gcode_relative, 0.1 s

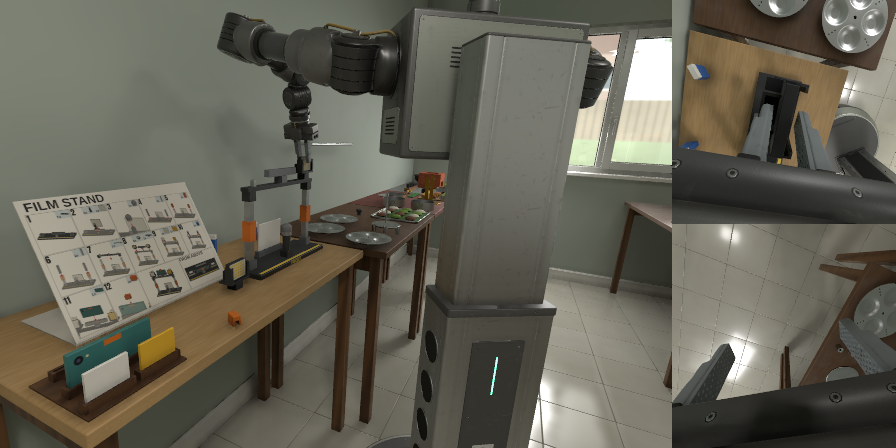R 544 -250 369, 0 0 -100, 0 100 0, 110. L 582 332 332, 24 -14 -96, -54 -84 -1, 24. Camera -754 397 417, 96 -14 -23, -13 -99 4

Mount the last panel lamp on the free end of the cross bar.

T2 G91 G1 X-0.9 Y-0.3 Z3.9
